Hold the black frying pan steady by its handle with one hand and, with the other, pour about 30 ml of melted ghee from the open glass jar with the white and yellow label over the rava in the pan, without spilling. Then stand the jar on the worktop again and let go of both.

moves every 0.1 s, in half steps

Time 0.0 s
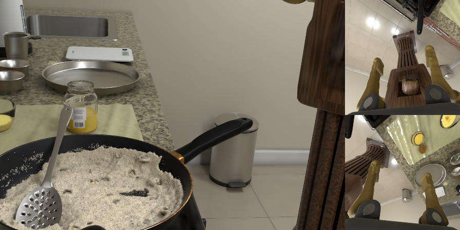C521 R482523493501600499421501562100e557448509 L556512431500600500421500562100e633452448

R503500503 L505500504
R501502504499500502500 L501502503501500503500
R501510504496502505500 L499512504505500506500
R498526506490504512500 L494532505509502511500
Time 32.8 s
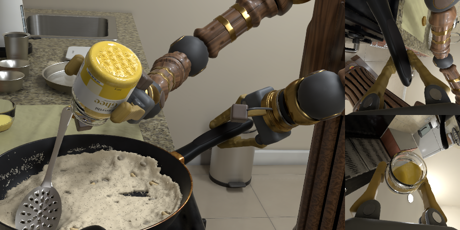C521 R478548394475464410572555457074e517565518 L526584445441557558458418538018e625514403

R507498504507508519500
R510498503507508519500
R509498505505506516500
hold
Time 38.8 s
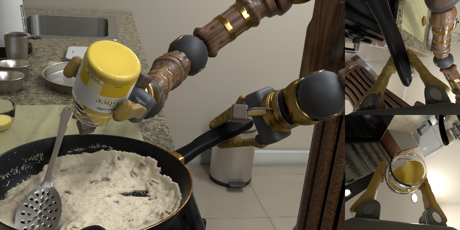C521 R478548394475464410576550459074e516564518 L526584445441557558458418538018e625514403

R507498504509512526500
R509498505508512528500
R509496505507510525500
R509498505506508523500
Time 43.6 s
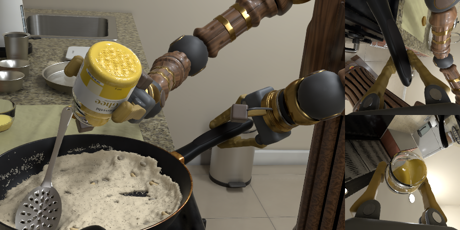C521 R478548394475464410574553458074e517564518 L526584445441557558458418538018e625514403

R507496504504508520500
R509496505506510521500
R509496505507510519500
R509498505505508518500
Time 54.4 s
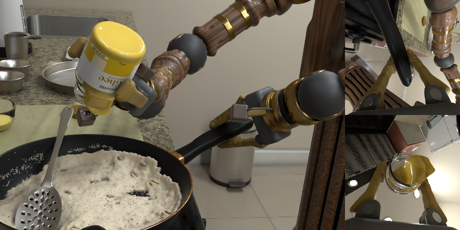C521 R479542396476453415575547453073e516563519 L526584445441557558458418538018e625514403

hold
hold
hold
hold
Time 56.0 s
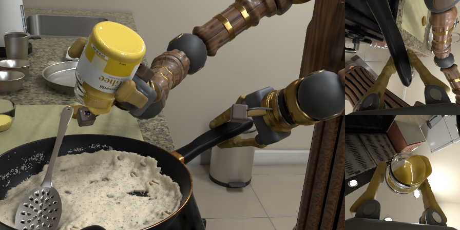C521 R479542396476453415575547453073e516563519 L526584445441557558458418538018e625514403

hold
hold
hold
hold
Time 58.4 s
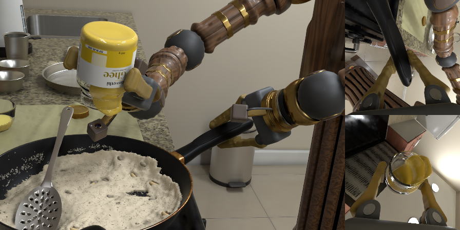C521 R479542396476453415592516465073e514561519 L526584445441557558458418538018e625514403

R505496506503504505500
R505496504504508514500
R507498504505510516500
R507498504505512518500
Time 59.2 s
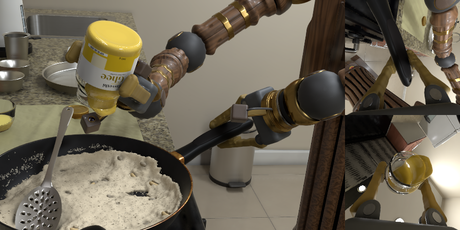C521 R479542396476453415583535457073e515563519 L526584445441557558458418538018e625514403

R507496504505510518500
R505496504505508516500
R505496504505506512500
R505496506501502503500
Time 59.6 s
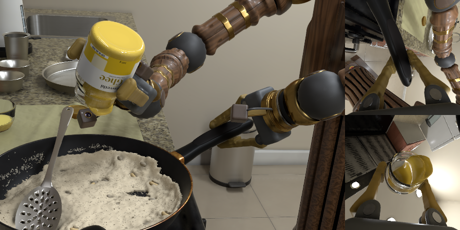C521 R479542396476453415577544454073e515563519 L526584445441557558458418538018e625514403

R506498506497498495500
R506498506496494486500
R507498504495492482500
R505496504494490479500
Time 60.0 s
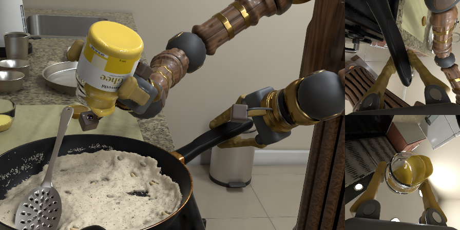C521 R479542396476453415582537456073e515563519 L526584445441557558458418538018e625514403

R507496504494488479500
R505496506494488479500
R505496506494490479500
R505496506494490479500
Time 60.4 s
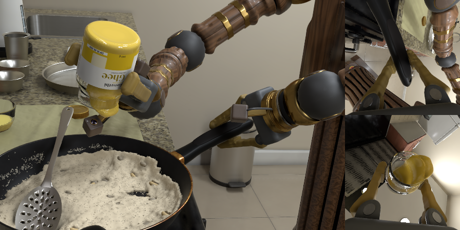C521 R478542396476453415588526461073e515562519 L526584445441557558458418538018e625514403

R507496504494490479500
R507496504495490482500
R507496504496492486500
R505496506499498496500
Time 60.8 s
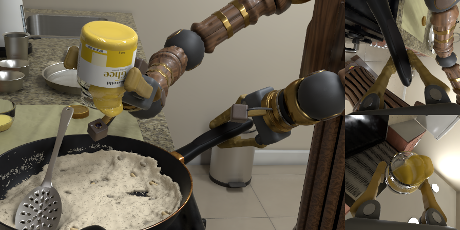C521 R479542396476453415592516465073e514561519 L526584445441557558458418538018e625514403

R505498506501502503500
R505498506503508511500
R507498504504510516500
R507496504505510518500
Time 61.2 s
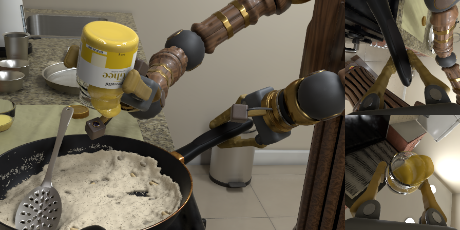C521 R479542396476453415590523462073e515562519 L526584445441557558458418538018e625514403

R507496504505510518500
R506496506507512519500
R506498506507512519500
R507498504505512518500
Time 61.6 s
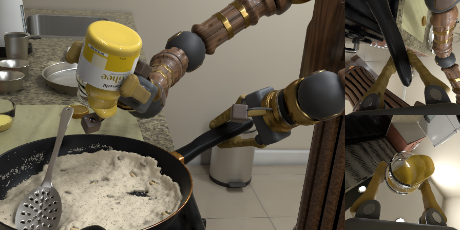C521 R479542397476453415584534457073e515562519 L526584445441557558458418538018e625514403

R505496504505510518500
R505496504505510518500
R505496504504508514500
R506496506502504507500
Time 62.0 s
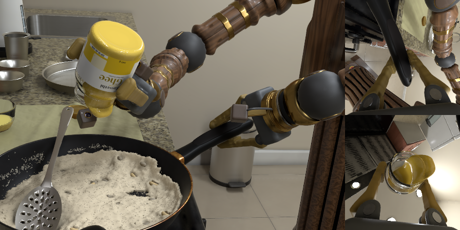C521 R479542396476453415577544454073e515563519 L526584445441557558458418538018e625514403

R507498504499500497500
R506496506495494488500
R507498504495492482500
R507496504494490479500
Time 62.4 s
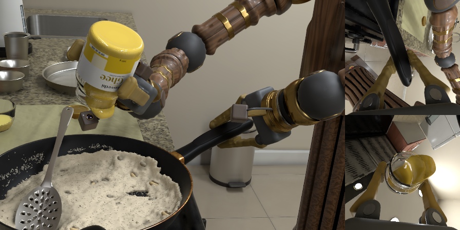C521 R479542396476453415581538456073e515563519 L526584445441557558458418538018e625514403

R505496504494490479500
R505496506494488479500
R505496506494488479500
R505496506496488480500
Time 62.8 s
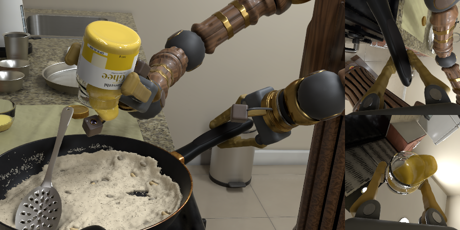C521 R479542396476453415588527460073e515562519 L526584445441557558458418538018e625514403

R507496504496490480500
R507496504495490482500
R507498504495492484500
R505498506497496491500
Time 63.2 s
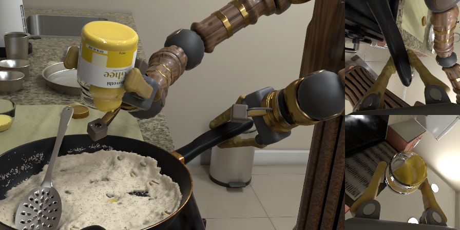C521 R479542396476453415592517465073e514561519 L526584445441557558458418538018e625514403

R505498506500502500500
R505496506503506509500
R506496506504508514500
R507496504505510518500
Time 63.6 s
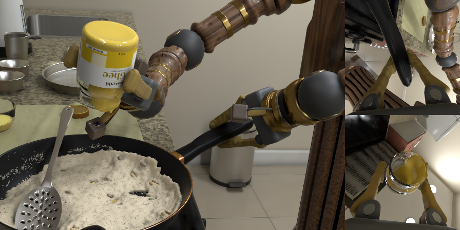C521 R479542396476453415590522463073e514561519 L526584445441557558458418538018e625514403

R507498504505512518500
R507498504505512518500
R507498504505512518500
R505496506505512518500
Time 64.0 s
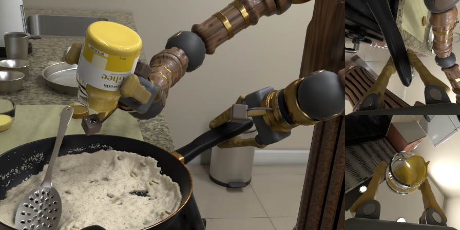C521 R479542396476453415584533458073e515562519 L526584445441557558458418538018e625514403

R505496504506512521500
R505496506507510519500
R507496504505510518500
R506496506504508514500
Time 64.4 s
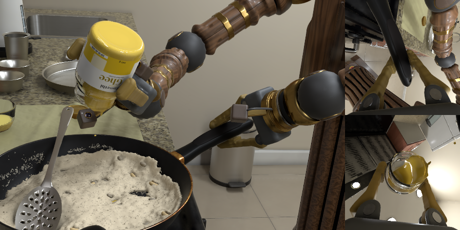C521 R479542396476453415577544454073e515562519 L526584445441557558458418538018e625514403

R507496504501506509500
R507498504501504504500
hold
hold
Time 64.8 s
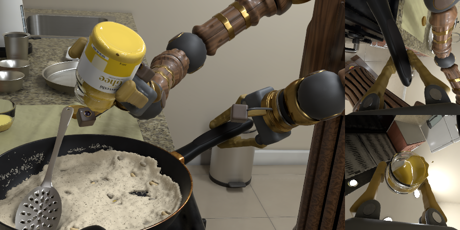C521 R479542396476453415575547453073e516563519 L526584445441557558458418538018e625514403

R505496506
hold
hold
hold
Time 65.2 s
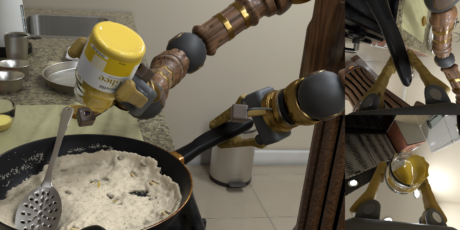C521 R479542396476453415575547452073e515563519 L526584445441557558458418538018e625514403

hold
hold
hold
hold
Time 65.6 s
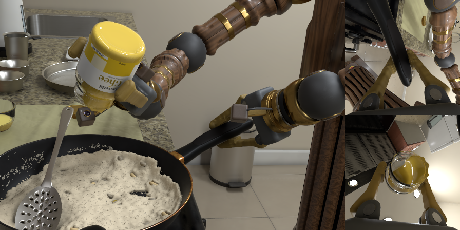C521 R479542396476453415575547452073e515563519 L526584445441557558458418538018e625514403

hold
hold
hold
hold
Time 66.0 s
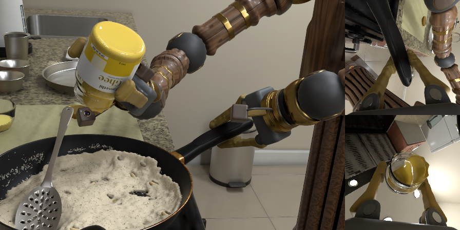C521 R479542396476453415575547452073e515563519 L526584445441557558458418538018e625514403

hold
hold
hold
hold
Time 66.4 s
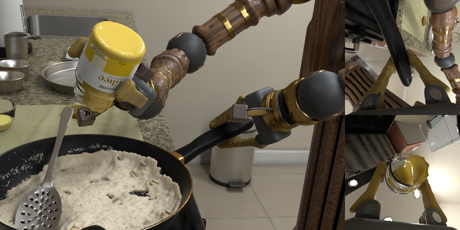C521 R479542396476453415575547452073e515563519 L526584445441557558458418538018e625514403

hold
hold
R507496504499498497500
R507496504500496494500
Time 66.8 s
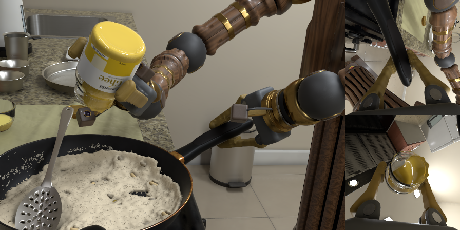C521 R479542396476452415575546453073e515563519 L526584445441557558458418538018e625514403

R507496504497494489500
R505498506496492484500
R506498506495490482500
R505496506494490479500
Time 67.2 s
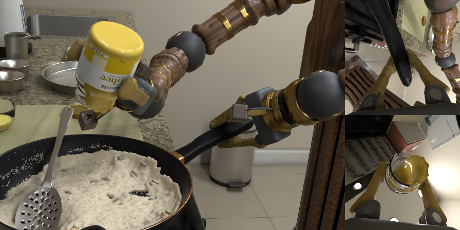C521 R479542396476453415581539456073e515562519 L526584445441557558458418538018e625514403

R507496504494490479500
R505496504494490479500
R507496504494488479500
R505496506494488479500
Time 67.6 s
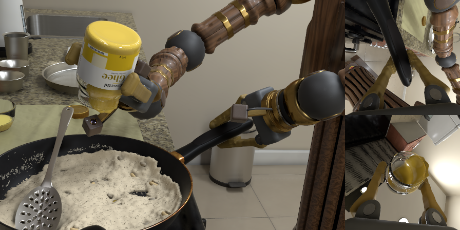C521 R479542396476453415588527460073e515562519 L526584445441557558458418538018e625514403

R505496506494488477500
R505498506494490479500
R506496506495492484500
hold
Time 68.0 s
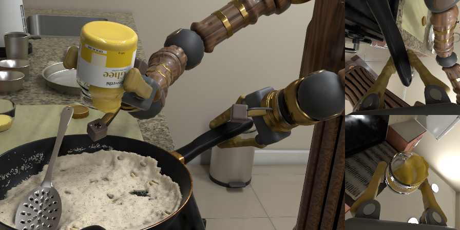C521 R479542396476453415592517465073e514561519 L526584445441557558458418538018e625514403

R507496504500502500500
R505498504503506509500
R505498504505510516500
R505498506507510519500
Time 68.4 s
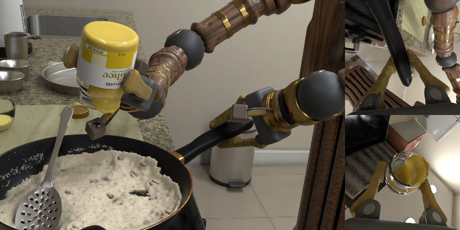C521 R479542396476453415590522462073e514561519 L526584445441557558458418538018e625514403

R506496506507512519500
R507496504505512518500
R507496504504512520500
R507496504504512520500
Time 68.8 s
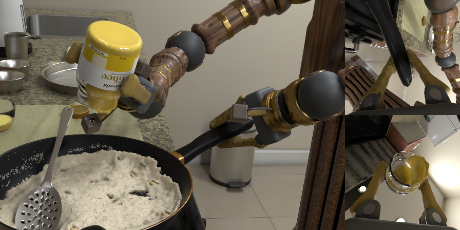C521 R479542396476453415584534457073e515562519 L526584445441557558458418538018e625514403

R505496506505512518500
R505498504505510516500
hold
R507498504501500503500
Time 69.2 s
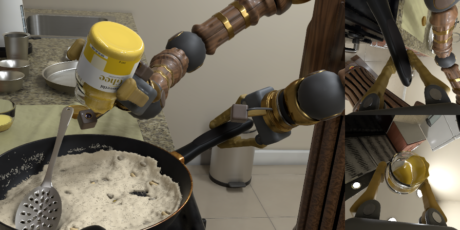C521 R479542396476453415578542454073e515562519 L526584445441557558458418538018e625514403

R506496506499496491500
R506496506495492484500
R505496506494490479500
R505496504494488479500
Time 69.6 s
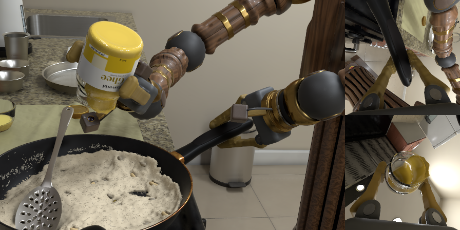C521 R479542396476453415583535457073e515562519 L526584445441557558458418538018e625514403

R505496506494488479500
R506496506494490479500
R506498506494490479500
R507496504494490479500
